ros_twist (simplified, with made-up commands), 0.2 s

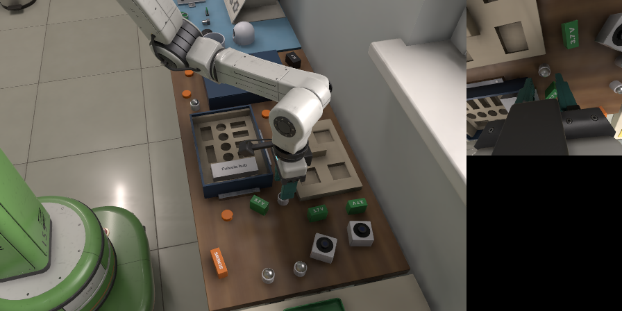R 622 -192 68, -1 0 -100, -4 -100 0, 40. Base. Camera 404 -672 832, 13 61 -78, 97 -24 -2

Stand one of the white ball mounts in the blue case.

twist: {linear: {x: 0.004, y: -0.006, z: -0.037}, angular: {x: 0.00, y: 0.00, z: 0.00}}
gripper: {position: 0.040}
cmd_vel: {linear: {x: 0.000, y: 0.000}, angular: {z: 0.00}}
